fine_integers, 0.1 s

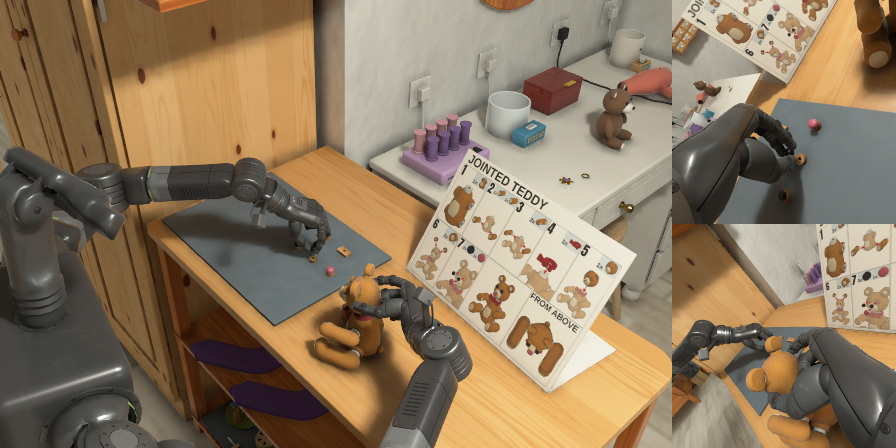R 542 22 149, -52 81 -27, 84 54 -1, 34, tips 14 19 124, 14 90 124, 6 45 63, -10 43 56, -22 41 51. L 583 301 55, 14 4 -99, -88 46 -11, 4, tips 15 -36 124, 24 -55 126, 6 -54 125, -10 -40 62, -21 -40 57. Base. Camera 27 -764 1028, 40 69 -61, 86 -51 -1
54232,2183,14876,-9189,-16693,-6872,3407,1438,1872,12400,1376,9049,12357,629,4509,6265,-1029,4288,5579,-2173,4145,5092,58280,30107,5500,-15565,25637,-639,357,1475,-3585,12414,2445,-5487,12582,565,-5398,12496,-978,-4045,6236,-2115,-3961,5666,0,0,0

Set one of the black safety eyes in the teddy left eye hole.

54241,2199,14731,-9199,-16694,-6871,1873,1567,5675,11009,2116,3352,10862,632,4431,6315,-1053,4322,5559,-2131,4141,5087,57525,28582,7814,-16031,25521,-3105,0,1578,-4475,12166,2241,-4985,12383,584,-5065,12320,-979,-4046,5963,-2100,-3958,5523,-2,3,2
